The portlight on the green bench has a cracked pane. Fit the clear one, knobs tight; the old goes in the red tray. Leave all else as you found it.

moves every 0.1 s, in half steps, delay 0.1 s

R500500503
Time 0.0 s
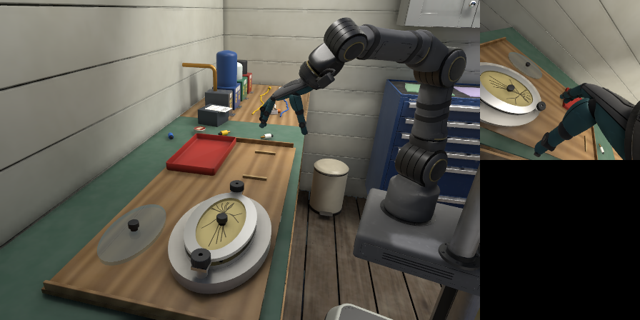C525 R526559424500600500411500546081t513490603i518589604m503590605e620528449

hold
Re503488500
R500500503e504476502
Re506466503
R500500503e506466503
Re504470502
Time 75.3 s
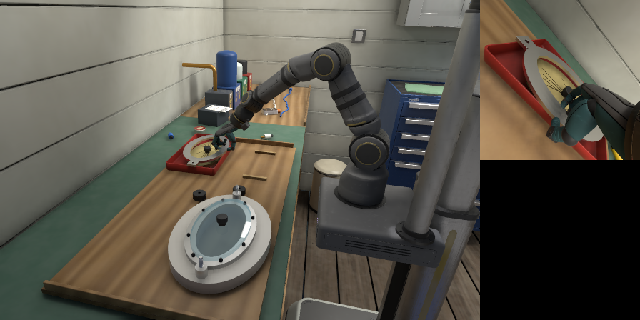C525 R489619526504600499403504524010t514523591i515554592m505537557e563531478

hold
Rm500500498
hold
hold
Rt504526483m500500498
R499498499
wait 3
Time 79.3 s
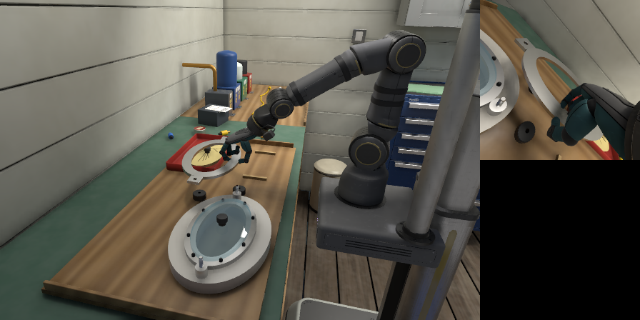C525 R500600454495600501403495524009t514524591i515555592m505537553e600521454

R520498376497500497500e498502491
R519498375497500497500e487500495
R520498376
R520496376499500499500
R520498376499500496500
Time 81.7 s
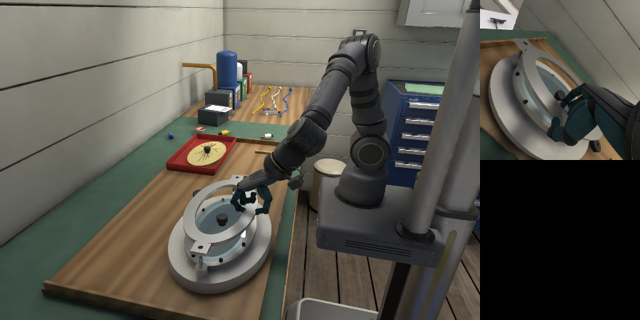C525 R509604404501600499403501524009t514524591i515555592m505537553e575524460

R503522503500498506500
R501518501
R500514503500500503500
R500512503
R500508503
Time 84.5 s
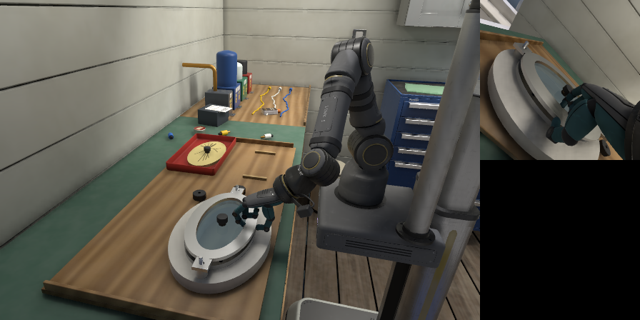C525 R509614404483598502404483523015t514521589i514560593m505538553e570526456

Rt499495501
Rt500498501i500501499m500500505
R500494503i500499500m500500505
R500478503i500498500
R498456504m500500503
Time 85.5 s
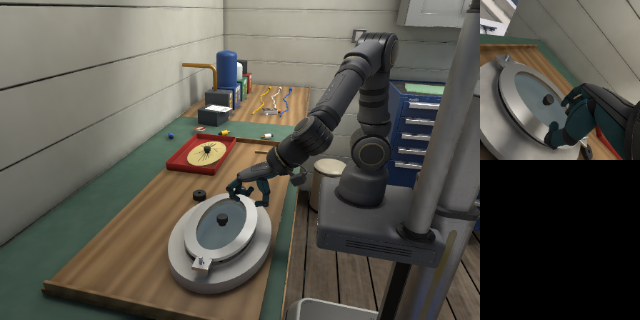C525 R504598410492600501403492523021t514516591i514563591m505537562e585522457

R465490545498500483500
R480498526499500490500
R492500512
hold
hold
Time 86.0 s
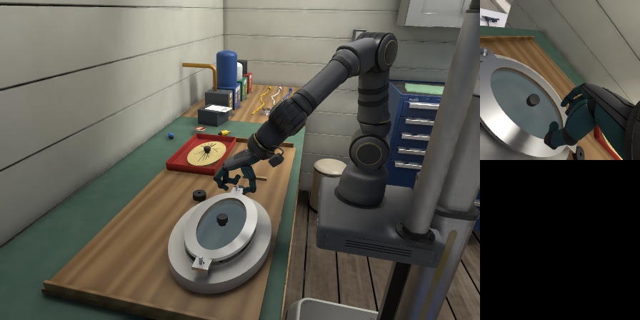C525 R500597416500600500403500523021t514516591i514563591m505537562e584522458

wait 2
Rt500498503i500503505m500499504
Rt501492510i500511511m499504519
Rt501482513i502520512m498524537
Rt499477509i503521507m498546537
Rt500483504i504513502m499544523
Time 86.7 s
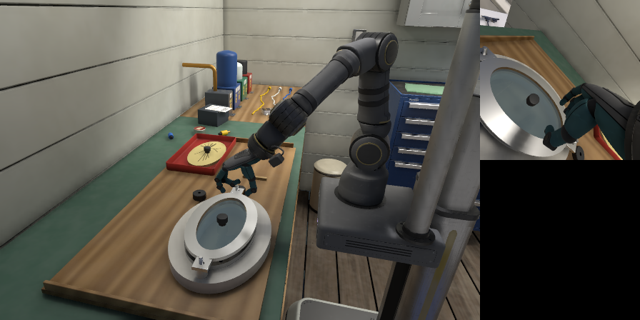C525 R500597416500600500403500523047t514504603i514580604m503548592e584522458

Rt499491499i503506499m500532506
Rt499496499m500515500
Ri501501500
hold
hold
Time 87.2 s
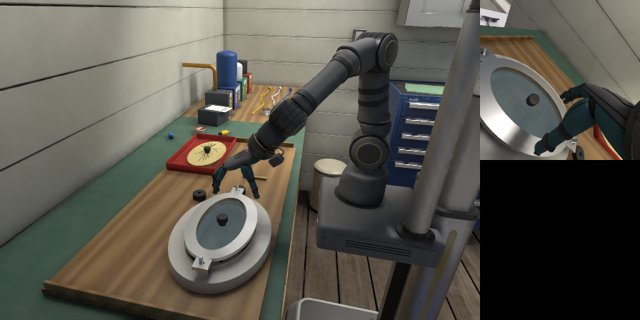C525 R500597416500600500403500523081t513490603i518590604m503589605e584522458

R497498506500498500500i500497501
R483498523500490500500t500506501i500491501m500494500
R465500548500480500500t500511501i500489501m500488500
R442500579499468499500t500513501i500488500m500488500
R424500601499456499500t500513500i500490500m500488500
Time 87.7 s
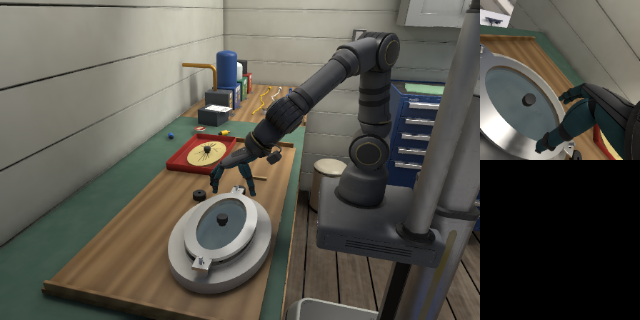C525 R496597421500600500401500515070t513497604i518579605m503581605e585521459

R414498616500450500500t500505500i500496500m500495500
R412504620500446503500t500505500i500497500m500495500e443516574
R420524611500442503500t500504500i500498500m500499500
R432546594500442503500t500511500i500493500m500497500
R456564562501450501500t500502500i500499500m500499500
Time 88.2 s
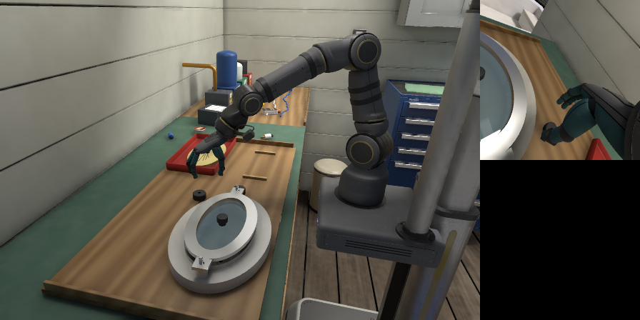C525 R478600446501600500403500475051t513508605i518571605m503573605e572527477

R479566530501462501500t500498500m500498500
R495552510500478500500t500496500
R500536503500490500500
R501522501
R500516500
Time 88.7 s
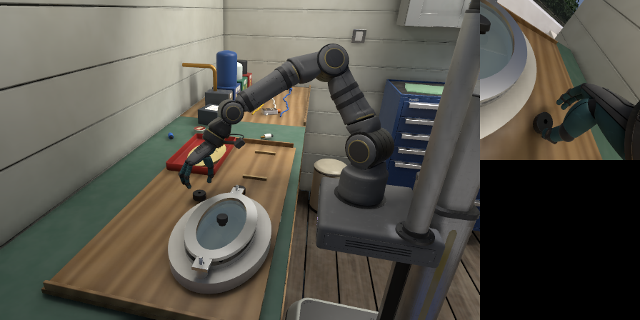C525 R474612452500600500411500454049t512508605i518570605m503571606e564534487

R500510500
hold
hold
hold
hold
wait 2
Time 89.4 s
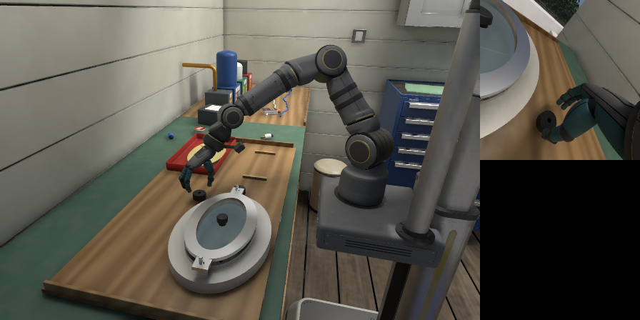C525 R474614452500600500411500454049t512508605i518570605m503571606e564534487

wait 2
R500516503t500502500i500499500m500499500
R497532506t501509499i500494499m500497499
R497542506t500503500i500498500m500499500
R498538504t500499500m500499500
R501524501
Ri500501500
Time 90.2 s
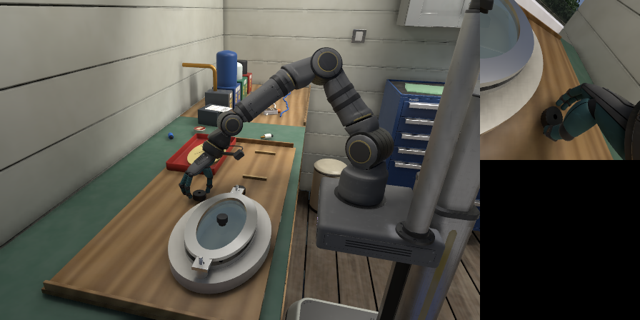C525 R473621453500600500411500454045t513511604i518568605m503569605e561536488

hold
Rt500503500i500497500m500497500
Rt500509500i500491500m500492500
Rt500503500i500496500m500496500
Rt500507499i500496499m500498499
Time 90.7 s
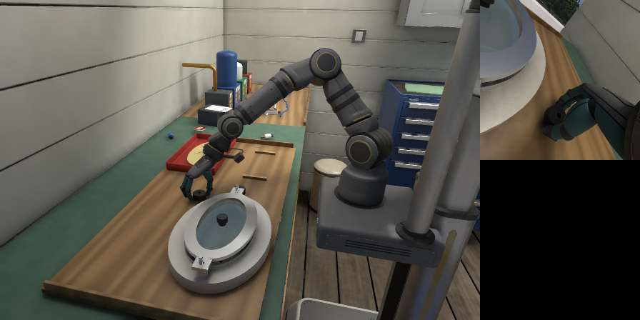C525 R474621453500600500411500454035t513515605i518563605m503563605e561536488

Rt501513498i500493499m500497499
Rt501516497i500490498m500495499
Rt501510498i500493499m500496499
Rt501511497i499491498m500495499
Rt501513497
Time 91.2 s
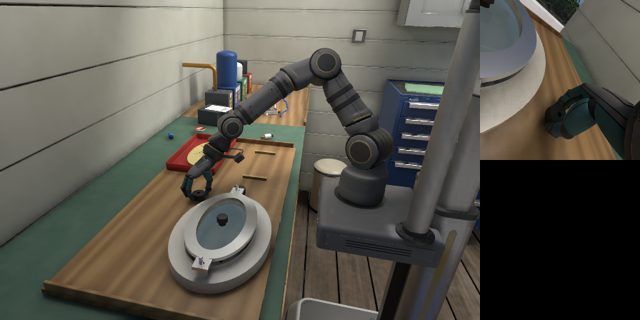C525 R474621453500600500411500454031t513518604i518562605m503562605e561536488

Rt501515497i499489498m501494499
hold
hold
R500472500500494500500t501517496i500489498
R500442494500486500500
R503408473500476500500m500494498
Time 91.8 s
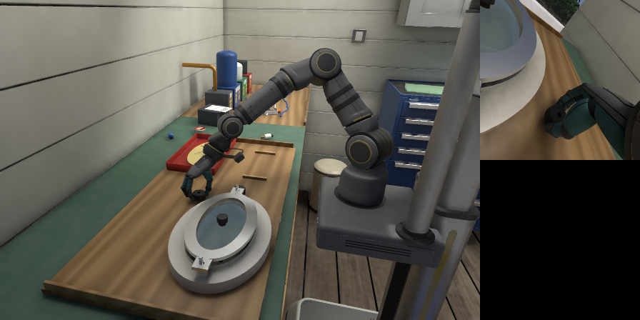C525 R474619452500600500412500452031t513518604i518561605m504562605e562536489

R508394444500468500500t501518495i499488497
R513404407500462500500t502519495m500493498
R517426379500458500500t502521494i499486496
R519456361500460500500
R520476352499464499500m500493498
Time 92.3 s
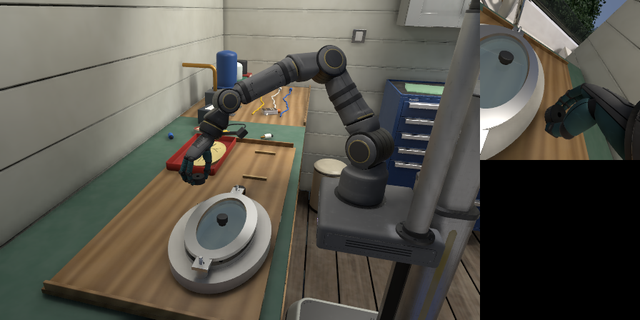C525 R476599434500600501429500430030t513518604i518561605m503562605e561535485

R520490349497466500500
R520496349497468500500
R520498352499468501500e443532441
R521498351500468500500e442538431
R520500355500468500500
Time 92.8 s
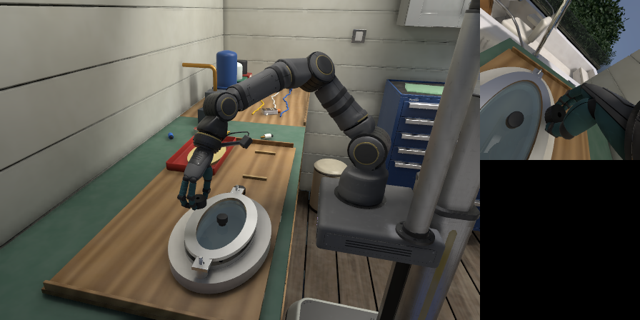C525 R480597399500600500450500413030t513518604i518561605m503562605e548541472

R519500361499470501500
R515506389499476501500
R512512421499482501500
R508516461500490500500
R504514486499494501500
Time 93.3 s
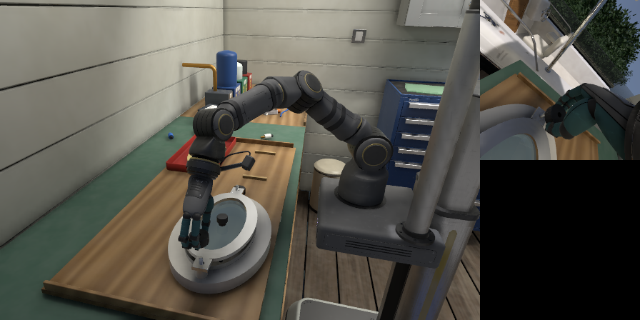C525 R484599373500600501468501405030t513518604i518561605m503562605e541549457

R500512500
R500510503
hold
hold
hold
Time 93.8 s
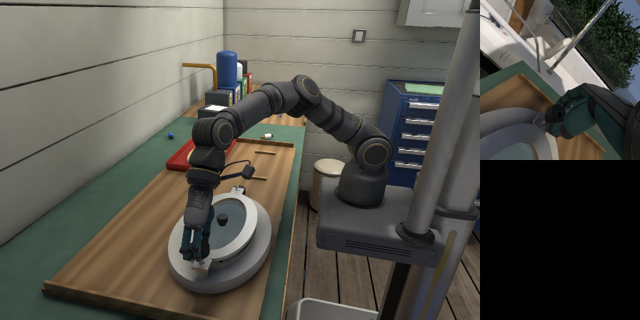C525 R484601372500600500470500405030t513518604i518561605m503562605e540550457

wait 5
R500500503
R501504504
R503508503
R501510501
R501510501
R500512503
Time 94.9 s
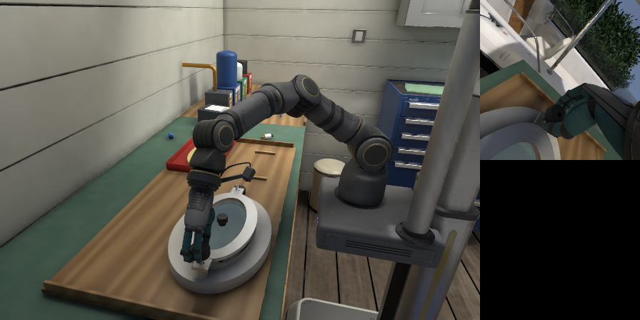C525 R484603372500600500470500405030t513518604i518561605m503562605e540550457

R500512503
R500514503
R499512501
R500510503
R500508500
